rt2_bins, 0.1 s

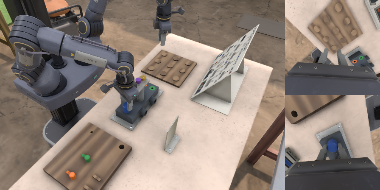R 511 -92 86, 0 0 -100, -94 34 0, 34. L 459 286 176, 0 0 -100, 72 -70 0, 31. Base. Camera 890 -570 806, -36 57 -73, 84 54 1

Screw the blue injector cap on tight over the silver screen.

0 128 128 128 128 129 88 204 128 128 128 128 128 128 183 128 128 128
